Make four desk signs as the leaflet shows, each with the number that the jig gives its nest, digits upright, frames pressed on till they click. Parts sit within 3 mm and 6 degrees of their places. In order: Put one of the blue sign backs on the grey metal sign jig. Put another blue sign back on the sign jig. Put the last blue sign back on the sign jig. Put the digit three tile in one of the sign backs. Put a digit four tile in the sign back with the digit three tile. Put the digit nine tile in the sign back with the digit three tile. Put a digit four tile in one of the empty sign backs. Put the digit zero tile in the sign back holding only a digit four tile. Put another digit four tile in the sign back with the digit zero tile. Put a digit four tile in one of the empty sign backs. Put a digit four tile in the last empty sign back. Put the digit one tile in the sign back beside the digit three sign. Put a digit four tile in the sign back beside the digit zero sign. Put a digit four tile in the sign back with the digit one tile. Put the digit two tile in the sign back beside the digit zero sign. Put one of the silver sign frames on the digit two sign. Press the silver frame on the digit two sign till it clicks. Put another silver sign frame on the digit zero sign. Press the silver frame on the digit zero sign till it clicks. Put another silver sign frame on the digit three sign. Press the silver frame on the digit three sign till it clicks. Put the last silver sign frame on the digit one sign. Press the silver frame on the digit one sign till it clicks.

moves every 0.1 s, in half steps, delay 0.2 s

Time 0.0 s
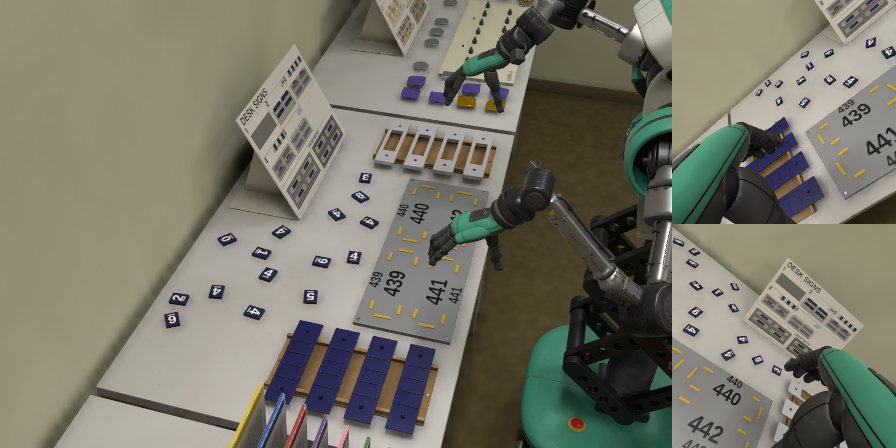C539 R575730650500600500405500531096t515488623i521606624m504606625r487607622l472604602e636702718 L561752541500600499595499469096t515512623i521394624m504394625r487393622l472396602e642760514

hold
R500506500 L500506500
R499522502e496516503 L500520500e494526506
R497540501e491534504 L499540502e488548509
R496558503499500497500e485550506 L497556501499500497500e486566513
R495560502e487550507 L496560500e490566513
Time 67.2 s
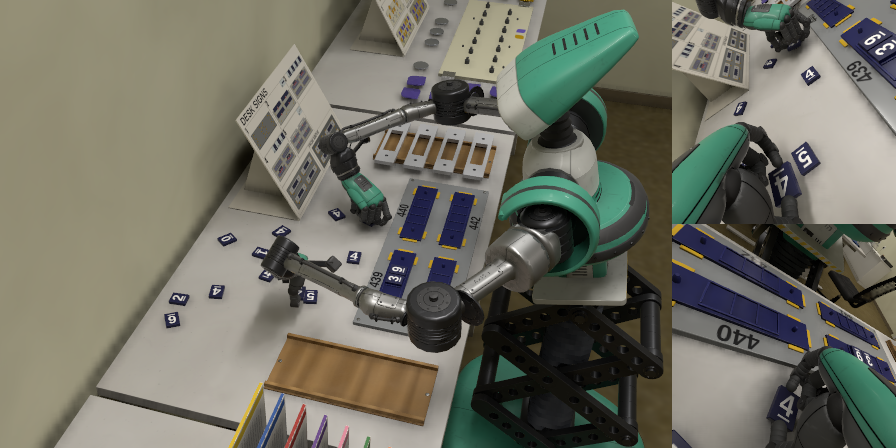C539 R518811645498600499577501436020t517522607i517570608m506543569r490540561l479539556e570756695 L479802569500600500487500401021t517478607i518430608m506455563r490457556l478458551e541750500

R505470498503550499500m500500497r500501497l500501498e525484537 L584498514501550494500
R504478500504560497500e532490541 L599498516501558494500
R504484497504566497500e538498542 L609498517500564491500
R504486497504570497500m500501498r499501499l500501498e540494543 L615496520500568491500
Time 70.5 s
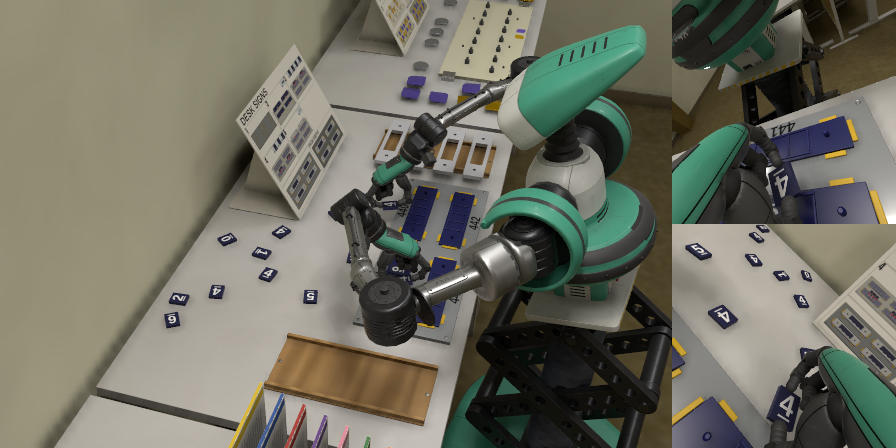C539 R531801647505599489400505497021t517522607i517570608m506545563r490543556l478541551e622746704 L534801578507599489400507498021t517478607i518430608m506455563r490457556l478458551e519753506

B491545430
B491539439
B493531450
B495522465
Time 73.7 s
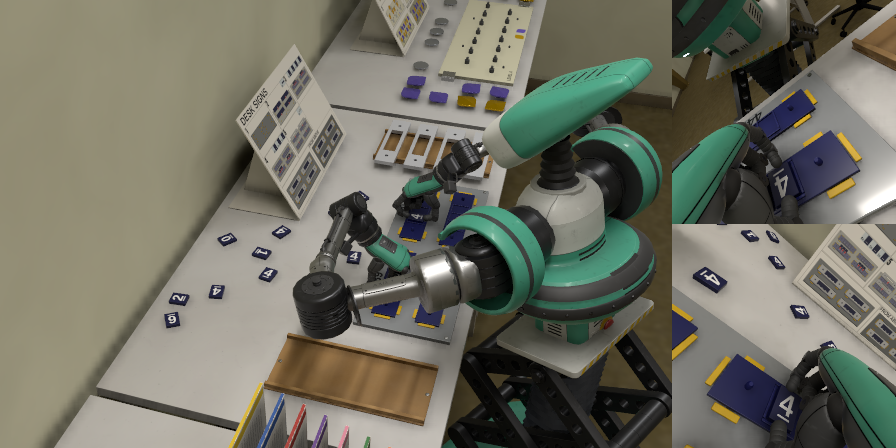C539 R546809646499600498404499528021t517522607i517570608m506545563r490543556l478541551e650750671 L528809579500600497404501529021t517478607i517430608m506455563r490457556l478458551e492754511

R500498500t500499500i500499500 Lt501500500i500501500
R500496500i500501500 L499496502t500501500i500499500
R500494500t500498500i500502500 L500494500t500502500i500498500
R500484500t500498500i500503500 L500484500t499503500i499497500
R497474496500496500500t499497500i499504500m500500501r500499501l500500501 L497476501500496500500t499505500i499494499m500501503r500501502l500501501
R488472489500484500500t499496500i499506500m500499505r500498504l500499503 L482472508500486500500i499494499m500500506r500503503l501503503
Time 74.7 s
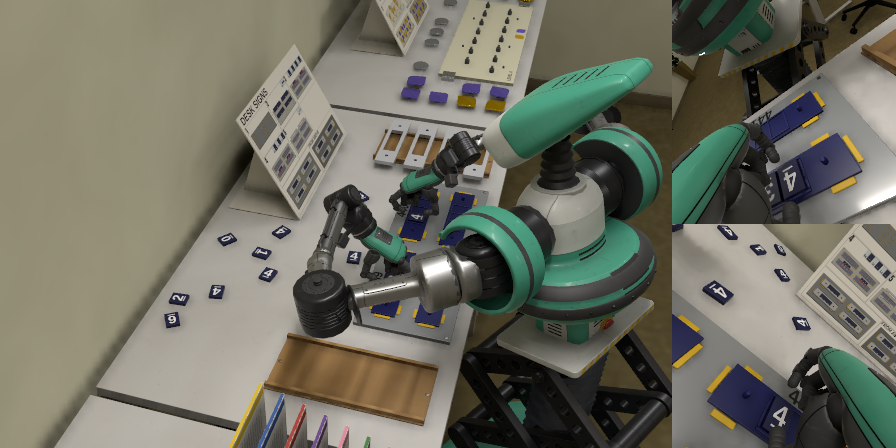C539 R544804644499600498402499518029t516516607i516577608m506544567r490541559l478540553e648747672 L525804581500600497402501520030t516484607i516422607m506456568r490460560l479460553e492753510

R448494450500432500500r500500502l500500502 L413496541502438501500r500500502e501488489
R446494449499430502500r500500502 L410498542502436501500r500500502e501492494
R446496449501430503500r500500502l500500502 L409500541502434501500r500500502e500496496
R445500451501430503500 L408500542501434503500r500500502
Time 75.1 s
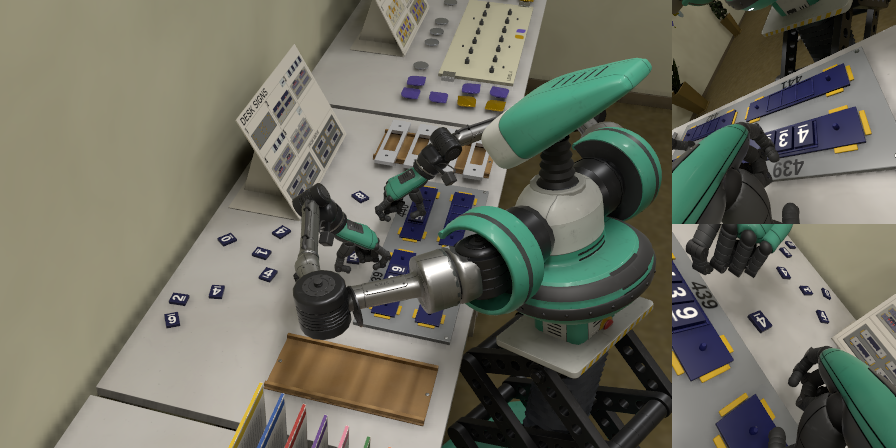C539 R534802635500600499403500478030t516516607i516578608m506544574r490541563l479539557e637746672 L510802589501600498402501482030t516484607i516422607m506457574r490460563l478461559e492751508

R446502449502428501500r500499501 L408500542501434503500r500500502
R446502449499428502500 L409500543501434503500
R448504450499430502500 L410502542501434503500
R450508454501436503500 L409500543503434504500
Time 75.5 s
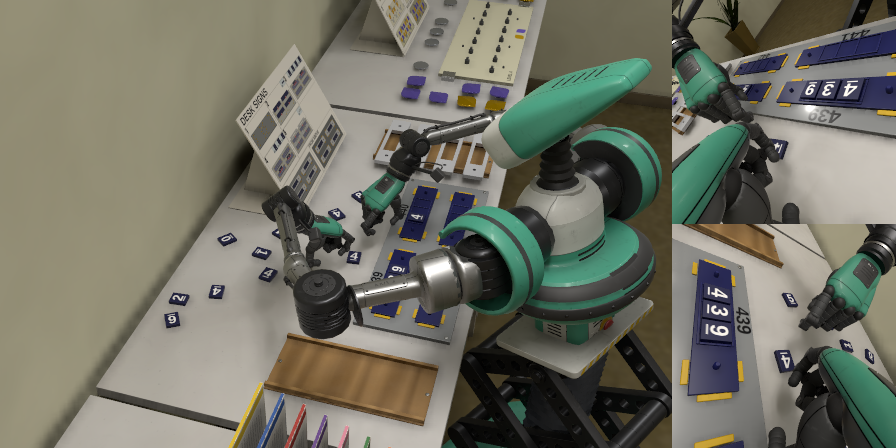C539 R523802625500600500424500435030t516516607i516578608m506544574r490541565l478539559e620749667 L491802598502600499419500441030t516484607i516422607m506457574r490460566l478461559e492750508

R453510458501440503500 L409500543503434504500
R460516464501450503500e427508439 L409500543503432504500e496492520
R468522471501460503500e440506444 L411500544501432503500
R479526484501474503500e461508460 L411498544501434503500
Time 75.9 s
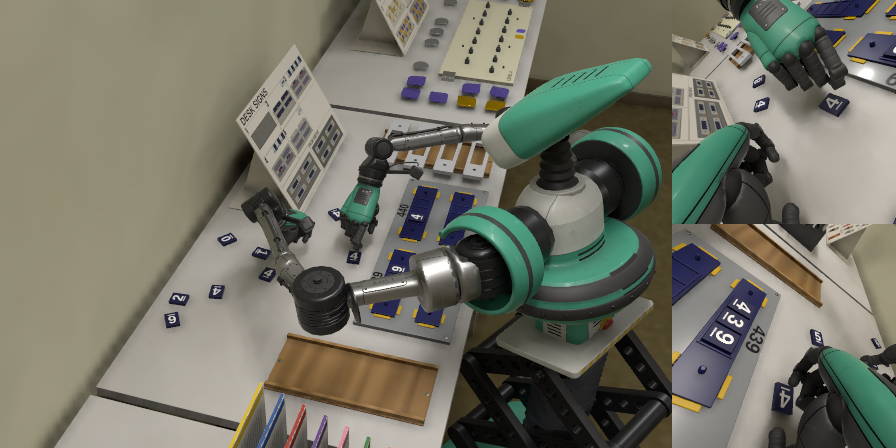C539 R513804616499600500460500408030t516516607i516578608m506544574r490540566l478539559e601754657 L473802606501600499454500411030t516484607i516422607m506457574r490460566l478461559e492751511

R489528491499486502500e480512475 L411500544500434504500
R497520498 L411502544500434504500
L413502545500436504500
L419508542500440504500
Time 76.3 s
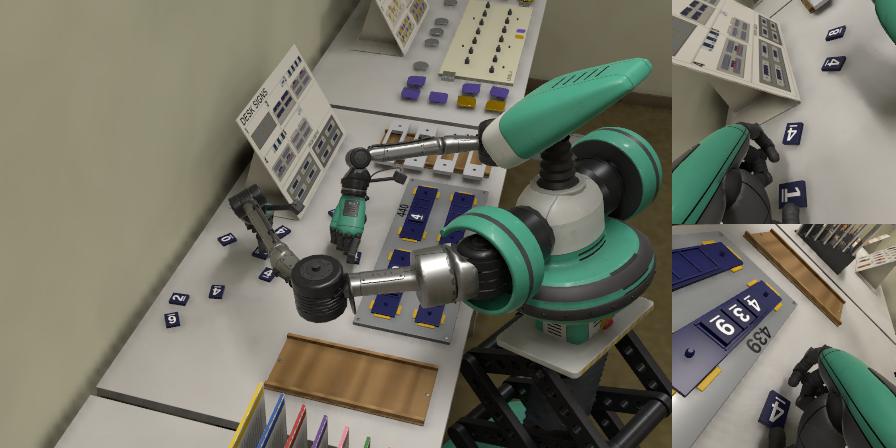C539 R508809612498600500480499402030t516516607i516578608m506544574r490540566l478539559e592756648 L455802615501600500499500400030t516484607i516422607m506457574r490460566l478461559e491749518

L427512537500446504500
L440518530500454504500
L451524526499464502500
L471530516499476502500
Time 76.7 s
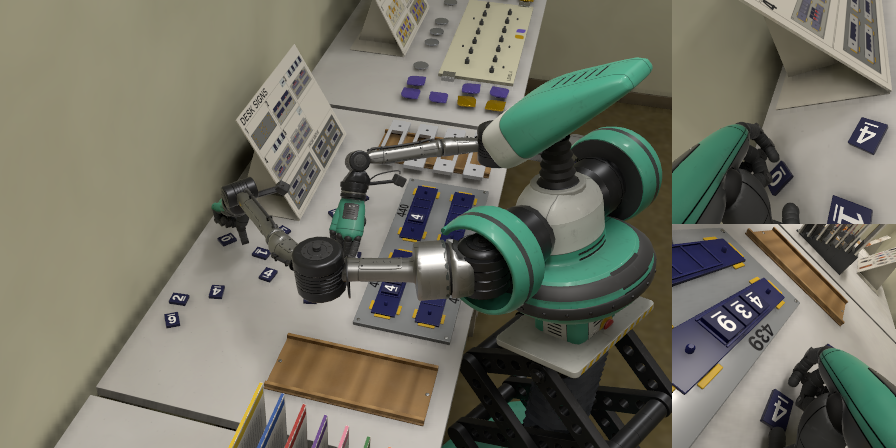C539 R508810612498600500481499402030t516516607i516578608m506544574r490540566l478539559e592756648 L439803624500600499540499408030t516484607i516422607m506457574r490460566l478461559e491749530

L486530508499488502500
L496520503
hold
L502500501
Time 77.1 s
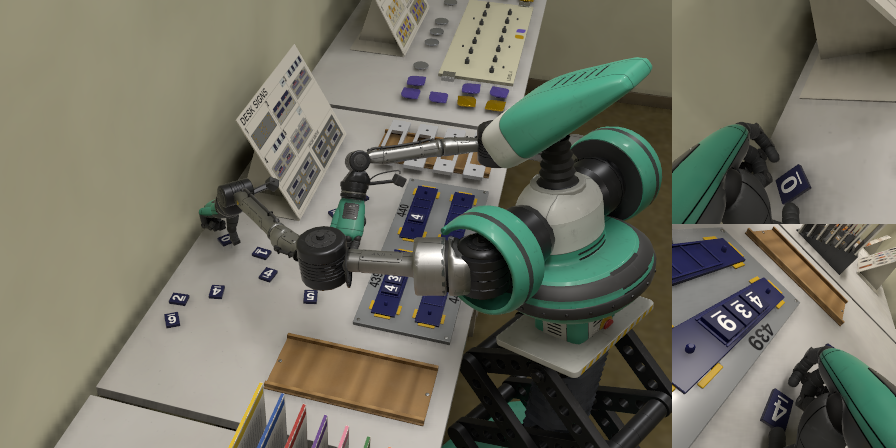C539 R508810612497600500480499402030t516516607i516578608m506544574r490540566l478539559e592756648 L432809627500600499556499417030t516484607i516422607m506457574r490460566l478461559e493751539

hold
hold
R502506501500498500500 L504506500t500497499i500502500
R504512505 L504512500t500497500i500503500r500500499
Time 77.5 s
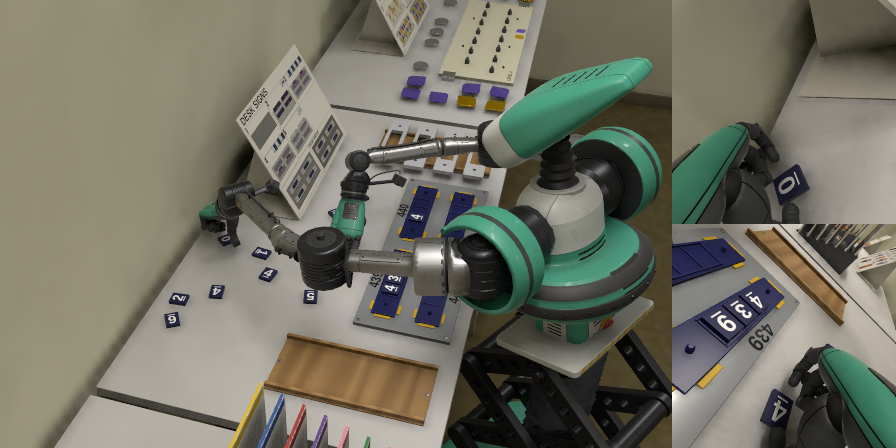C539 R508810612497600500480499402030t516516607i516578608m506544574r490540566l478539559e592756648 L432810627499600499556499417030t516484607i516422607m506457574r490460566l478461559e493751539

R503516504 L504516500500498500500t500498500i500502500r500499500
R501514503 L502514501t500499500i500501500r500499500
Lt501496499i501504499m500500499r500500499l501500499
Lt500499500i500501500m500499500r500501500l501500500
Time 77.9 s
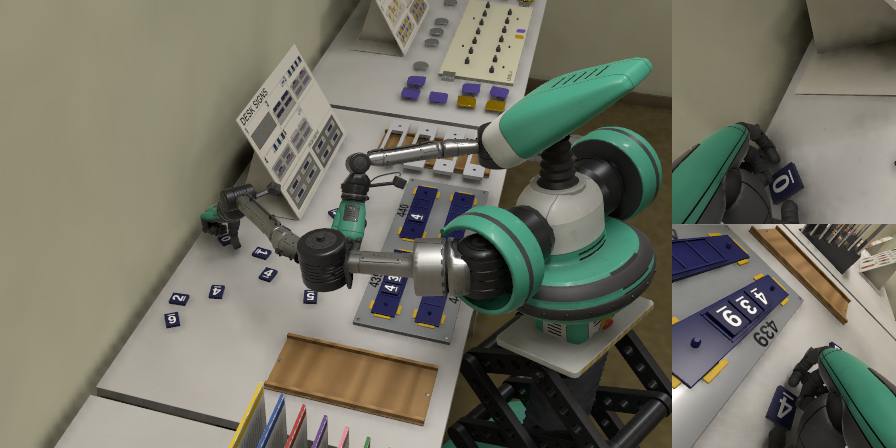C539 R508812612497600500481499402030t516516607i516578608m506544574r490540566l478539559e592757648 L432812627499600499557499418026t516482607i516424607m506457574r490459566l478461559e493752539

R501500498 Lt500497499i500504499m500500499r500500499l500500499
Lt500501500i500501500m500500501r500500501l500500501
Li500500501
Rt501505500i501496500 Lt501498501i500504501
hold
Ri501495500 Lt501496500i501505500
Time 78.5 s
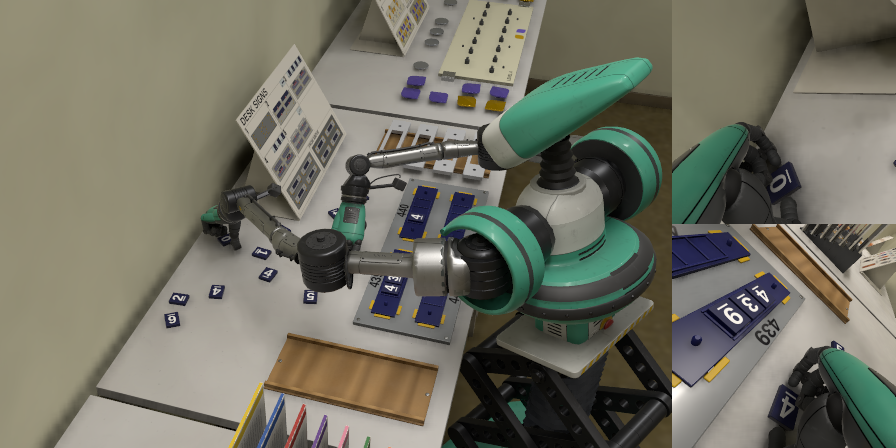C539 R508813612497600500481500402030t516516607i516578608m506544574r490540566l478539559e592758647 L432813628499600499557499418023t516480606i517427607m506457574r490460566l479461560e493752539

Rt500503500i500495500 Lt501496500i501505500
Ri500495500 Li500505500
Rt500502500i500497500 Lt499500500i500501500
Rt500500499i501498499 Lt499499499i500502499m500500499r500500499l500500499
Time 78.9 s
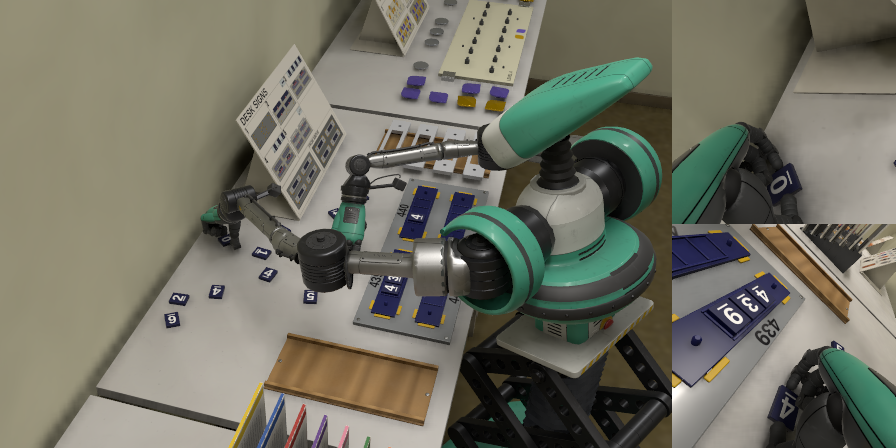C539 R508813612497600500481499402022t517521607i517572608m506544574r490540566l478539559e592758647 L432813628499600499557499418016t517476607i517433608m506457574r490460566l479461560e493752539

Rt500503498i501495498m500500497r500500498l501501498 Lt500496498i501505497m500500497r500500497l500500497
Rt500506498i501493497r500500497 Lt501493497i502507496l501500497
Rm500500497r500500497l501501497 Li501507497m500500497r500500497
R500492500t501508498i501491497m500500497r500500497 L500492500t500493498i501509497m500500497r500500497l501499497
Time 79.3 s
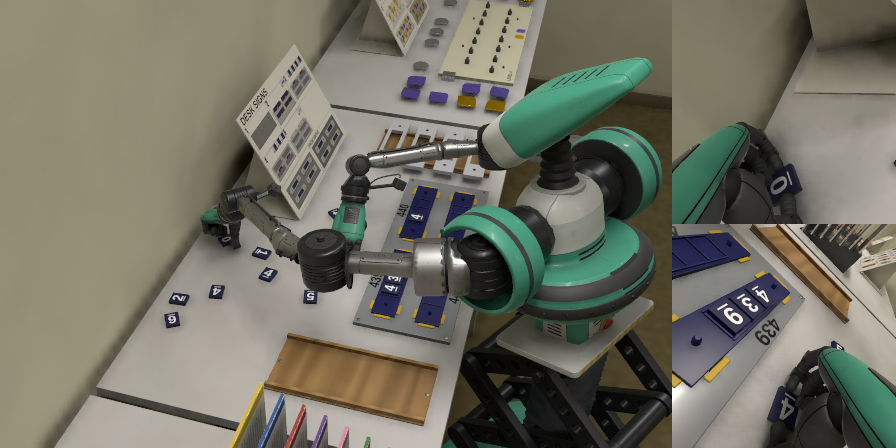C539 R508813612498600500481500402021t516521607i517570608m506544573r490540565l479539559e592758647 L432813627499600499557499418015t517475606i517434608m506457573r490460565l479461559e493752539

R502478501m500500497r500500497l500500498 L500480500m500500497
R511464504500498500500m500500497r500500497l500500498 L513466498500504500500t500493497m500500497r500500497l500500498e494478483
R531454510500494500500m500500497r500500497l500500498 L534456496500508500500m500500497r500500497l500500498
R559454521501488498500 L565456495501512498500
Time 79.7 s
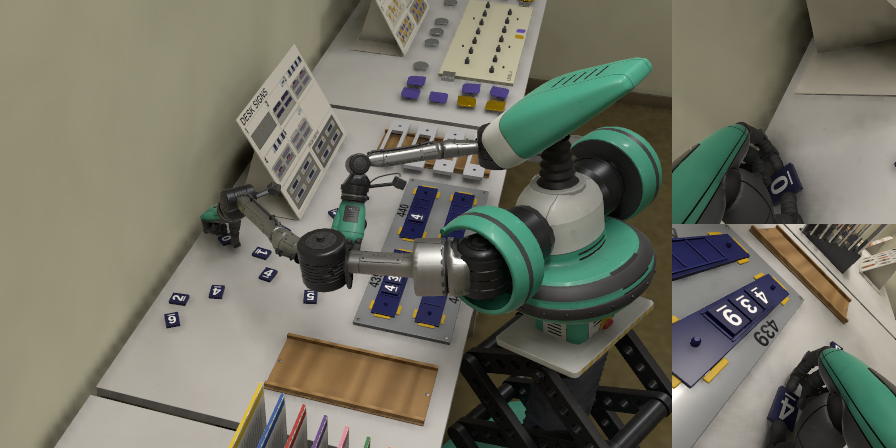C539 R508812612498600500481499402020t517521607i517570608m506544569r490540561l479540555e592757648 L432811628499600499557499418014t517475607i517434608m506457569r490460561l479460555e493752539

R587464533501482498500m500500497r500501497l500501498e562484557 L593464497499518497500m500500497r500499497l500499498
R611478543499478497500e581490564 L620476498497524496500
R628488550499474497500e597498563 L639488502498528495500
R637496554499470497500t500508497m500501498r499501499l500501499e606502557 L646494508498530495500m500499498r499499499l500499499
